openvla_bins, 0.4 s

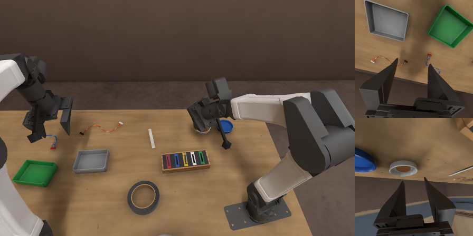R 93 26 784, -43 11 90, -74 53 -42, 49. L -405 52 655, -1 59 80, -99 10 -9, 75. Camera 645, 0 -68 -74

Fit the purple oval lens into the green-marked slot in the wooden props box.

105 138 99 115 125 79 183 128 128 128 128 128 128 255
